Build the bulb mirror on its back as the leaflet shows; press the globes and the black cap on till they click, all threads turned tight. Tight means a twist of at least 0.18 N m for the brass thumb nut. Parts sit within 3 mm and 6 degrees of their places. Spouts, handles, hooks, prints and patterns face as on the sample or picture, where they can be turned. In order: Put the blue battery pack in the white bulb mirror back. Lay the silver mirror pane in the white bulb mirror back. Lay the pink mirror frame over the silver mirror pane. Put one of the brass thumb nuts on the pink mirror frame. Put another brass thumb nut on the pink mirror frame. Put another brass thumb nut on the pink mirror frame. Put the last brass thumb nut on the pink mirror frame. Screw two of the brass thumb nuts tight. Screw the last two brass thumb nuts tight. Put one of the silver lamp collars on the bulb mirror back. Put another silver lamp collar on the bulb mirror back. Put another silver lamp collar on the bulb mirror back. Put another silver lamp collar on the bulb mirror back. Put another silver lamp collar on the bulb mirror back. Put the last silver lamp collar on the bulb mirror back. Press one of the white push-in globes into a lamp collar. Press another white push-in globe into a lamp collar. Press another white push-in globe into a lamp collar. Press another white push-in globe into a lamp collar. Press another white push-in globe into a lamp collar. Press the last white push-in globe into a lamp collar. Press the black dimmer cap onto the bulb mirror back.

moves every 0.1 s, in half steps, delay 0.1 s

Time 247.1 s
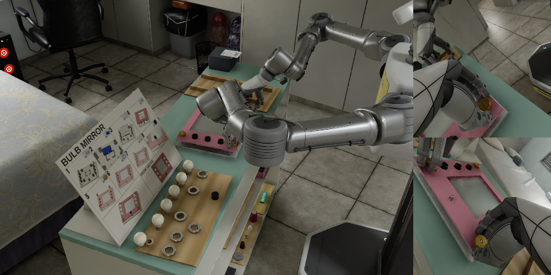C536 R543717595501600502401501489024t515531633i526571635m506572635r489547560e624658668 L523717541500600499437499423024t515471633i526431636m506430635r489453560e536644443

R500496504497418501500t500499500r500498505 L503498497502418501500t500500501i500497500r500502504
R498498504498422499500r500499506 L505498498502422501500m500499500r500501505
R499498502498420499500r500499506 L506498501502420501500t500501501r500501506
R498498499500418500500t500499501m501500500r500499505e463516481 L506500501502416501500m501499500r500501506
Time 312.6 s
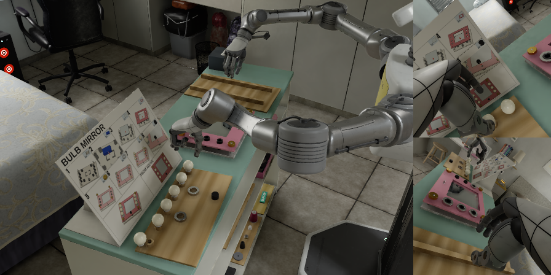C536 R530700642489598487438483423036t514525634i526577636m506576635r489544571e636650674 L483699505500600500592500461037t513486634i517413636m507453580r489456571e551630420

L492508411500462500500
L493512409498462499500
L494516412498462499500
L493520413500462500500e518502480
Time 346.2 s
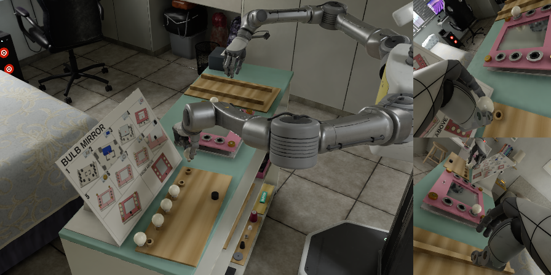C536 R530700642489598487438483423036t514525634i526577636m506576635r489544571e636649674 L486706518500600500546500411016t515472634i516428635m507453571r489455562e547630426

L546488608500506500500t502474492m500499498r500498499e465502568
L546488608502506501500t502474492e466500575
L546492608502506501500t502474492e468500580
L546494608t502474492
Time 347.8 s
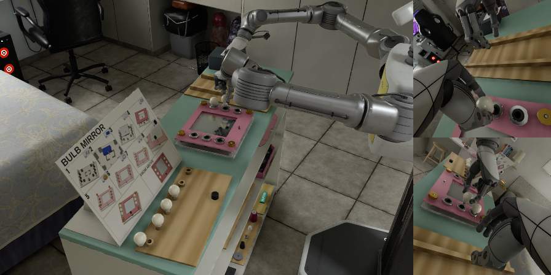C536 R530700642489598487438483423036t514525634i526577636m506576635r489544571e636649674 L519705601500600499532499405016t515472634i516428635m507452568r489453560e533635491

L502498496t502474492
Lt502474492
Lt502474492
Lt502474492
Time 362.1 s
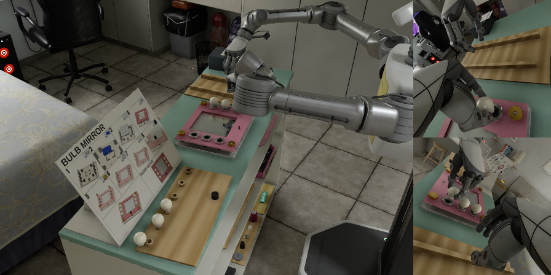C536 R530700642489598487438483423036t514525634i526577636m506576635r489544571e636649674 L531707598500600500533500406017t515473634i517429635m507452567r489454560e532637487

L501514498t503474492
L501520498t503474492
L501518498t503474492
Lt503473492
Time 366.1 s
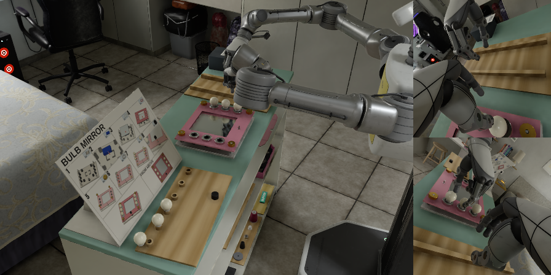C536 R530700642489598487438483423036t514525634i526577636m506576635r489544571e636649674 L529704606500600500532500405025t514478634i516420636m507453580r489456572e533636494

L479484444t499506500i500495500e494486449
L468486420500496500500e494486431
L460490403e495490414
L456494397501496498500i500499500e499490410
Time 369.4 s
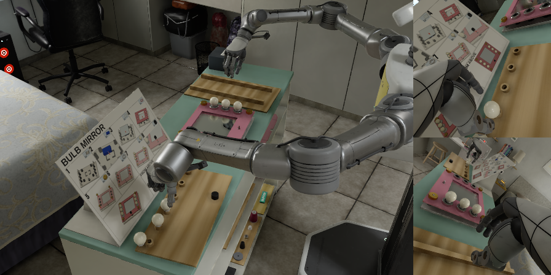C536 R530700642489598487438483423036t514525634i526577636m506576635r489544571e636649674 L469711469500600500548500412034t513484634i516414636m507453580r489456572e556636411

L503496503
L502496505
L503498503
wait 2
L503508499t500498500i500502500
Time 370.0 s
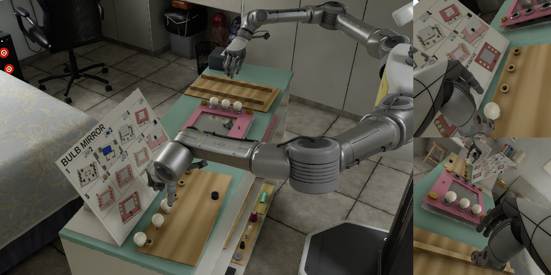C536 R530700642489598487438483423036t514525634i526577636m506576635r489544571e636649674 L469711469500600500548500412034t513484634i516414636m507453580r489456572e556636412

L503518499t501495500i500505500
L502526501i500505500
L502526501i500506500
L503522499t500497500i500506500
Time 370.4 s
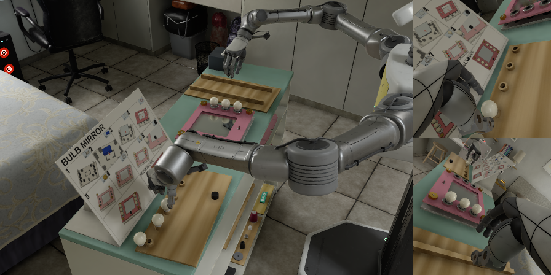C536 R530700642489598487438483423036t514525634i526577636m506576635r489544571e636649674 L469715469500600500548500412029t513481634i516418636m507453580r489456572e555637412

L503514499t501497500i500506500
L502506501t501497500i500506500
Lt501496500i500506500
L504498502t501496500i500507500
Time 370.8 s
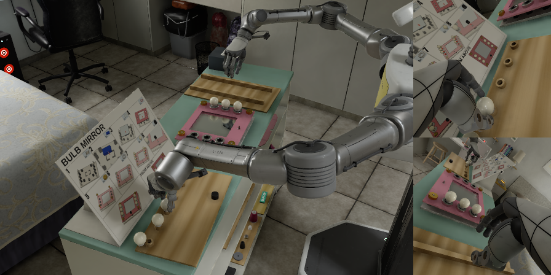C536 R530700642489598487438483423036t514525634i526577636m506576635r489544571e636649674 L469718469500600500548500412022t514477634i516425636m507453580r489456572e555639412

Lt501496500i500507499
Lt500496499
Lt501486497i502514496m500500497r500500497
Lt502476494i504522492
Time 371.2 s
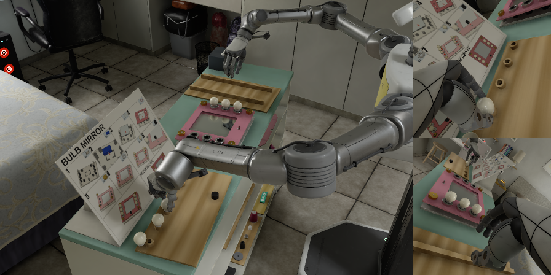C536 R530700642489598487438483423036t514525634i526577636m506576635r489544571e636649674 L469719469500600500548500412019t514476634i516429636m507453580r489456572e555639412

Lt502474492i504525490m500500496r500500497
L502494501t502473492i504526490m500500497r500500497
L502476501t502473492m500500497r500500497
L505456504t502474492i504525491m500500497r500500497
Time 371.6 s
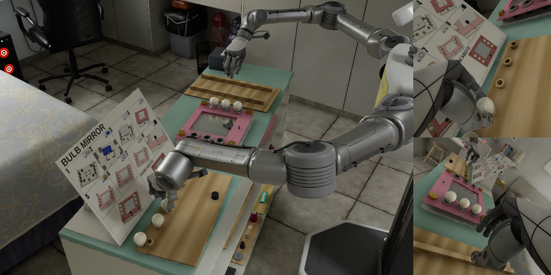C536 R530700642489598487438483423036t514525634i526577636m506576635r489544571e636649674 L469718469500600500548500412017t514474634i516431635m507453576r489456568e555639412

L511444529500502500500t503473492m500500497r500500497
L515444559500504500500t502474492m500500497r500499497
L520456588500506500500t502474492m500500497r500499497e483478528
L523470600500506500500t502474492m500500497r500499497e475484535
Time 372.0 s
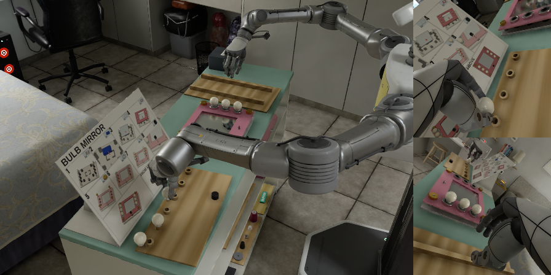C536 R530699642489598487438483423036t514525634i526577636m506576635r489544571e636649674 L471709475500600500547500412016t515474634i516430635m507453572r489456564e555635412

L527478606500506500500t502474492m500500497e471488540
L527484606500506500500t502474492m500499498r500499498e470492543
L527486606502506501500t502474492m500499498e467494549
L527490606502506501500t502474492r500499499e468494551
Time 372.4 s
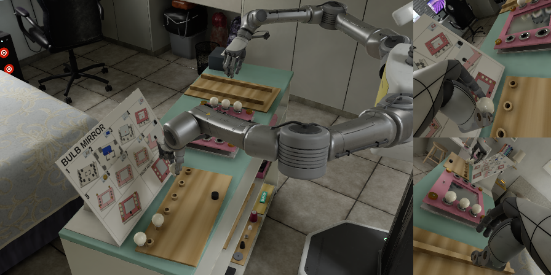C536 R529700642489598487438483423036t514525634i526577636m506576635r489544571e636649674 L475704494500600500544499410016t515474634i516430635m507453569r489455561e550632419

L526492608502506501500t502474492m500499499
L527494606500506500500t502474492
L525496606500506500500t502474492
L525498606502506501500t502474492e466502570
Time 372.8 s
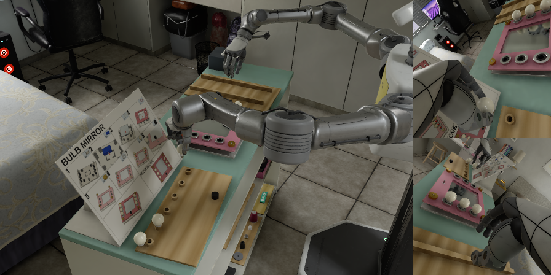C536 R530700642489598487438483423036t514525634i526577636m506576635r489544571e636649674 L480703519500600500539500408017t515474634i516430635m507451567r489454560e544630430

L527498606502506501500t502474492e468500576
L527500606501506503500t502474492e468504580
L525504601499506502500t502474492e474506578
L523510589500504500500t502474492e476514573
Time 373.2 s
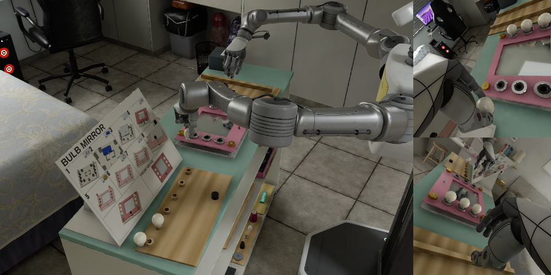C536 R530700642489598487438483423036t514525634i526577636m506576635r489544571e636649674 L485703542500600500535500406017t515474634i516430635m507451567r489454560e538630445

L519516565502504501500t501474492e483514556
L512518541t501474492
L505510518t501474492
L503502503t501474492
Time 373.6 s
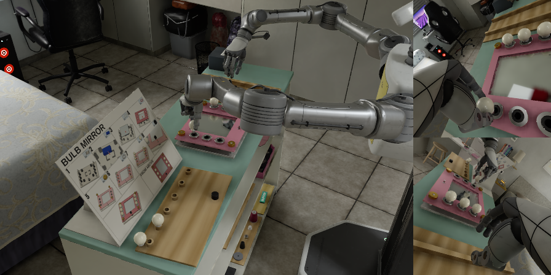C536 R530700642489598487438483423036t514525634i526577636m506576635r489544571e636649674 L488706557500600500533500405017t515474634i516430635m507451567r489454560e534632456

Lt501474492
Lt501474492
Lt501474492
Lt501474492
L502500496t501474492
L502500495t501474492
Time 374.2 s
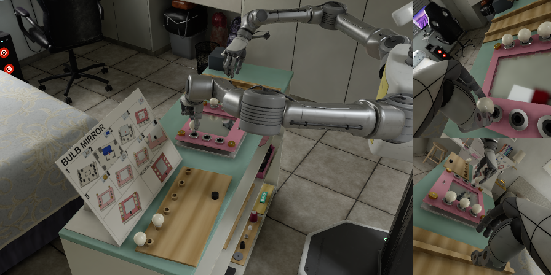C536 R530700642489598487438483423036t514525634i526577636m506576635r489544571e636649674 L489706558500600500533500405017t515474634i516430635m507451567r489454560e534632457

Lt501474492
Lt501474492
Lt501474492
Lt501474492
L501500498t501474492
L501506498t501474492
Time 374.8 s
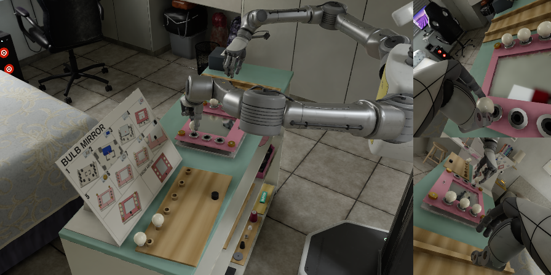C536 R530700642489598487438483423036t514525634i526577636m506576635r489544571e636649674 L489707557500600500533500405017t515474634i516430635m507451567r489454560e534632456

L501514498t501474492
L503520497t501474492
L503518497t501474492
Lt500474492
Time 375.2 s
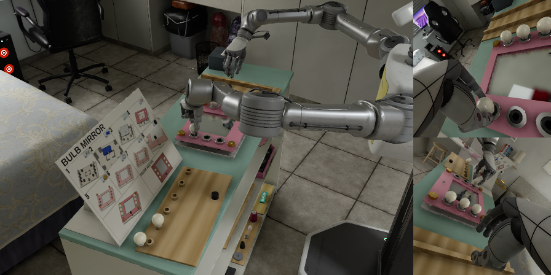C536 R530700642489598487438483423036t514525634i526577636m506576635r489544571e636649674 L489710557500600500533500405017t515474634i516430635m507451567r489454560e534634457

Lt500474492
Lt500474492
Lt500474492
Lt500487497i502514496
Lt500499500i500501500
L501498498500502500500t500501500i500499500
hold
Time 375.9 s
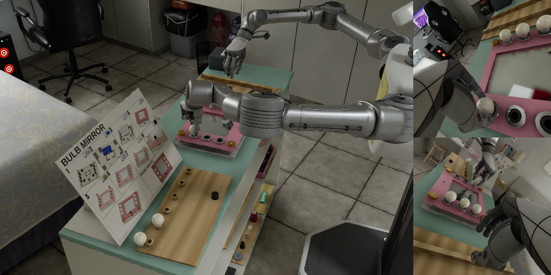C536 R530700642489598487438483423036t514525634i526577636m506576635r489544571e636649674 L488711557500600500532500405019t514476634i516429636m507451567r489454560e534634457

L503500499500502500500t500500499i500499500
Lt500501500
L503492499t499504500i500495500m500500501r500500501
L501478498500498500500t499506500i500491499m500501506r500502505
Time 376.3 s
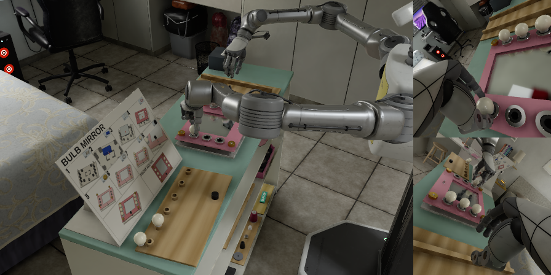C536 R530700642489598487438483423036t514525634i526577636m506576635r489544571e636649674 L489711557500600500531500405022t514477634i516427636m507451567r489454560e534635457

L502466501t499503500i500493499r500501506
L500458509t500500501i500497500m500500506r500501506
L495464522t500498500m500500506r500501506
L490480537t500497500m500500506r500501505
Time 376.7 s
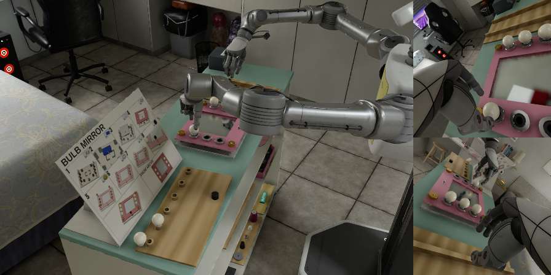C536 R530700642489598487438483423036t514525634i526577636m506576635r489544571e636649674 L488704558500600500532500405028t513480634i516420635m507452574r489455567e534632457

L489498534m500501505
L495506520t500499500m500500502
L500510504m500500501
L503512497
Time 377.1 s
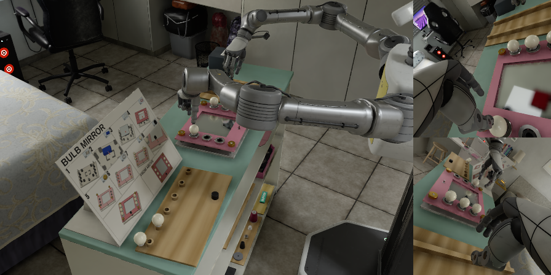C536 R530700642489598487438483423036t514525634i526577636m506576635r489544571e636649674 L486704564500600500532500405026t514478634i516420636m507453579r489456571e533633463

L502516496e499506508
L502520496
L502528496
L502534496
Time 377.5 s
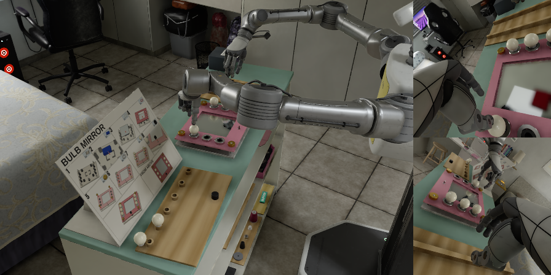C536 R530699642488598487438482423036t514525634i526577636m506576635r489544571e636649674 L486705564500600500532500405025t514478634i516420636m507453580r489456571e533633464

L500536496
L500538496
L500530496t500500501
L501516494
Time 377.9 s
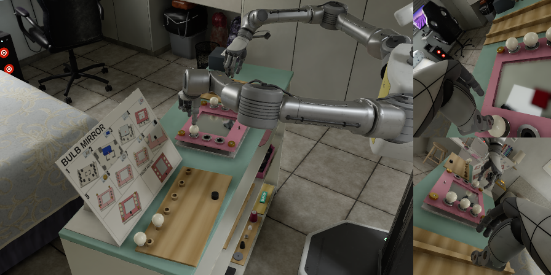C536 R530699642488598487438482423036t514525634i526577636m506576635r489544571e636650673 L486706565499600498532499405026t514479633i516420636m507453580r489456571e533633465

L501502494
L501492494
L502486496t500500501
hold
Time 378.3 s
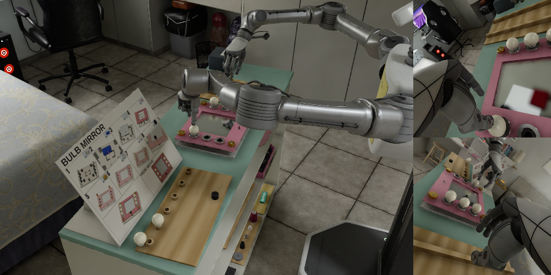C536 R529700642489598487438483423036t514525634i526577636m506576635r489544571e636650673 L486705564500600499532499405026t514478634i516420636m507453580r489456571e533633464

hold
L503498497
Lt500500499
L499496487t500502499i500498500
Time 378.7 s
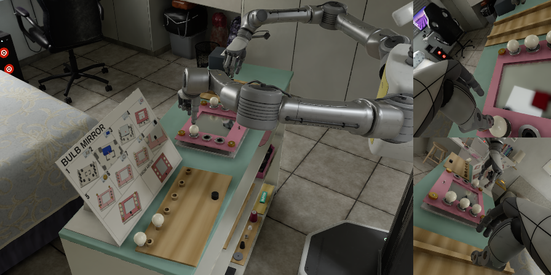C536 R530700642489598487438483423036t514525634i526577636m506576635r489544571e636649674 L486704564500600500532500405026t514478635i516420636m507453580r489456571e533633463

L497488468500498500500t499505499i500495500
L491484441500496500500i500495500
L485484416500496500500t499504500i500496500e512492444
L482490400500496500500e517494433
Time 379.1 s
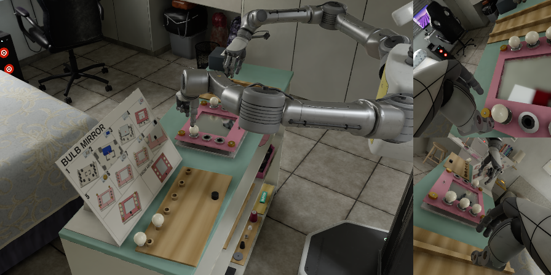C536 R530700642489598487438482423036t514525634i526577636m506576635r489544571e636649674 L485702556500600500534500406033t513483634i516416636m507453580r489456571e534632458

L479492390500496500500e519500429
L480496388500496500500e521506428
L480496388501494498500e524504432
L480498388e526504437
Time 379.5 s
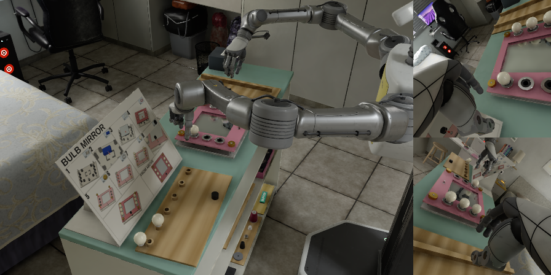C536 R530700642489598487438483423036t514525634i526577636m506576635r489544571e636649674 L480701534499600500537500407034t513484634i516414636m507453580r489456571e539630442

L480500388498496499500e525506443
L480500388498494499500e526508446
L480500388500494500500e527506451
L480504388500496500500
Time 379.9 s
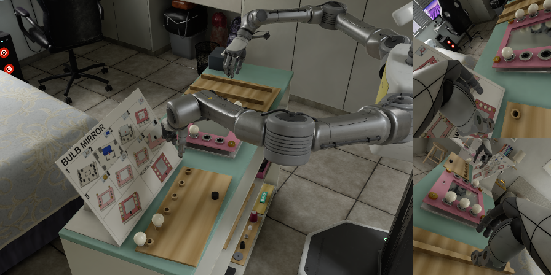C536 R530700642489598487438483423036t514525634i526577636m506576635r489544571e636649674 L476701513500600500540500408034t513484634i516414636m507453580r489456571e545631428

L479504390498496499500
L479506390498494499500
L479508390498494499500
L480510388500494500500e519510473
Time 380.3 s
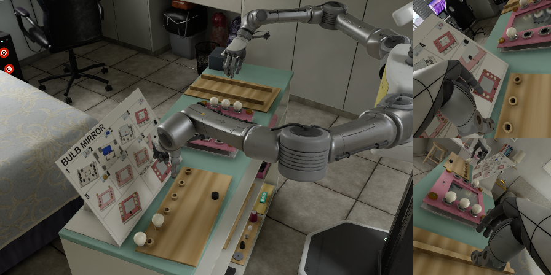C536 R530700642489598487438483423036t514525634i526577636m506576635r489544571e636649674 L471702487500600500544500410034t513484634i516414636m507453580r489456571e551633418

L479512390500496500500e513510482
L480516394500496500500
L482522400498496499500
L487526417497496501500
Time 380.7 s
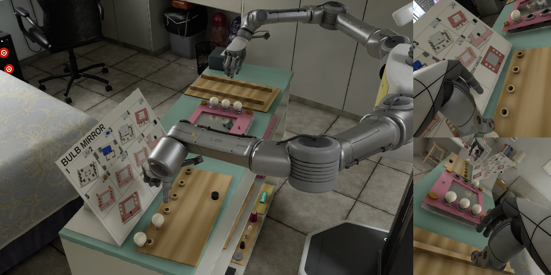C536 R530700642489598487438483423036t514525634i526577636m506576635r489544571e636649674 L466705464500600501546501411034t513484634i516414636m507453580r489456571e555635412

L492528444499496502500
L495522472
L500510489
L503500499498500499500
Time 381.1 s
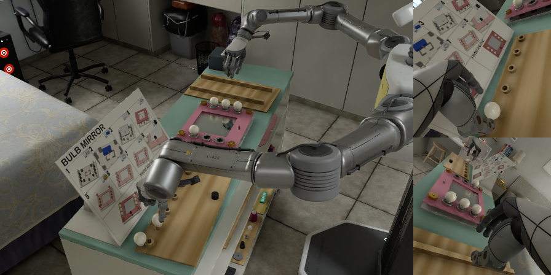C536 R530699642489598487438483423036t514525634i526577636m506576635r489544571e636649674 L464711454500600501548501412034t513484634i516414636m507453580r489456571e556639410

L504498502
hold
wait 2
L503496503
hold
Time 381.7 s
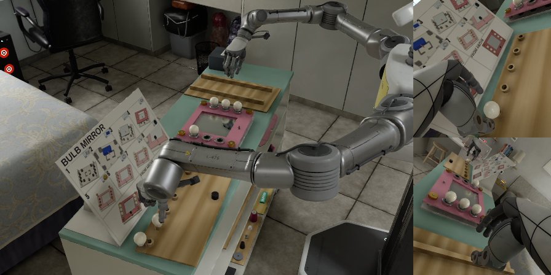C536 R530700642489598487438483423036t514525634i526577636m506576635r489544571e636649674 L464711454500600500548500412034t513484634i516414636m507453580r489456571e556639410

hold
hold
L502508501t501496500i500504500
L502520501t501494500i500505500
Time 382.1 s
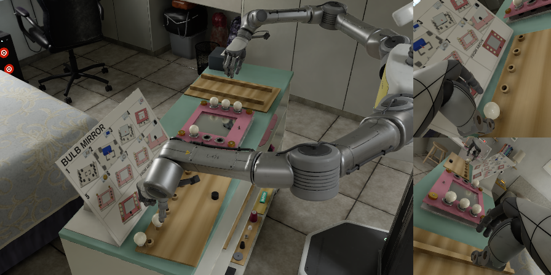C536 R530700642489598487438483423036t514525634i526577636m506576635r489544571e636649674 L464711454500600500548500412034t513484634i516414636m507453580r489456571e556639410

L502526501i500505500
L503526499i500506500
L502520501t500497500i500506500e491508509
L504514502i500506500e491504509
